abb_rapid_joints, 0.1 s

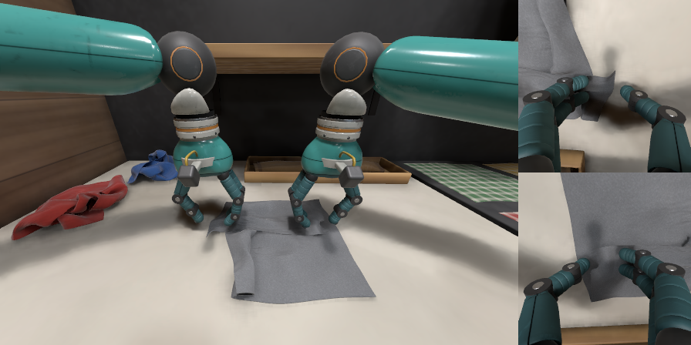R joints 64 39 -52 98 68 -98 -26, 454 -111 38, 0 2 -100, 1 100 2, 37, tips 0 -28 145, 12 26 146, -12 26 147. L joints 77 42 -69 96 77 -85 -20, 457 84 39, 1 -3 -100, -1 100 -3, 40, tips 0 29 146, 12 -28 147, -12 -28 147. Torso joints 479. Base. Head 0 25. Camera 200 0 246, 91 0 -42, 0 -100 0
T_ROB_R: MoveAbsJ [64.5,39.1,-52.3,98.0,67.7,-98.1,-25.7], vmax, fine, tool0;
T_ROB_R: g_MoveTo 36.6;
T_ROB_R: Set_thumb [0.0,-27.5,145.1];
T_ROB_R: Set_index [11.5,26.2,146.5];
T_ROB_R: Set_middle [-11.5,26.1,146.6];
T_ROB_L: MoveAbsJ [76.9,41.5,-69.1,96.3,77.1,-85.2,-20.3], vmax, fine, tool0;
T_ROB_L: g_MoveTo 40.0;
T_ROB_L: Set_thumb [0.0,29.0,145.6];
T_ROB_L: Set_index [11.5,-27.9,146.7];
T_ROB_L: Set_middle [-11.5,-28.2,146.6];
Set_torso [479.0];
Set_base [0.0,0.0,0.0];
Set_head [0.0,25.1];

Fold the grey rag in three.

T_ROB_R: MoveAbsJ [65.0,39.6,-51.8,99.6,68.5,-99.5,-24.5], vmax, fine, tool0;
T_ROB_R: g_MoveTo 36.9;
T_ROB_R: Set_thumb [0.0,-27.8,145.2];
T_ROB_R: Set_index [11.5,26.5,146.5];
T_ROB_R: Set_middle [-11.5,26.1,146.8];
T_ROB_L: MoveAbsJ [77.4,42.4,-68.7,98.2,77.7,-86.4,-19.2], vmax, fine, tool0;
T_ROB_L: g_MoveTo 39.9;
T_ROB_L: Set_thumb [0.0,29.7,145.4];
T_ROB_L: Set_index [11.5,-27.6,146.7];
T_ROB_L: Set_middle [-11.5,-28.8,146.4];
Set_base [0.0,0.2,0.0];
